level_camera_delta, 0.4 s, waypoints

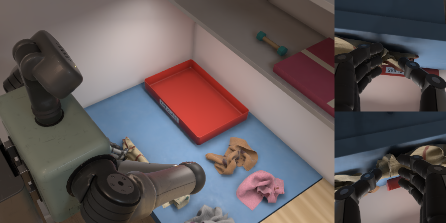R -111 1312 875, 43 69 59, -64 -23 73, 26, tips 0 -23 145, 23 21 147, 0 21 146, -23 20 147. L -198 1313 1010, 61 67 42, -58 3 81, 26, tips 0 22 145, 23 -21 146, 0 -21 146, -23 -21 146. Base. Camera 1349, 0 73 69, 100 -1 0

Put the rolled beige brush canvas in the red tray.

R495484492497497499501t500499500i500500500m500500500r500500499 L492485495501503504501t500501500i500500500m500500500r500500500 B500500500
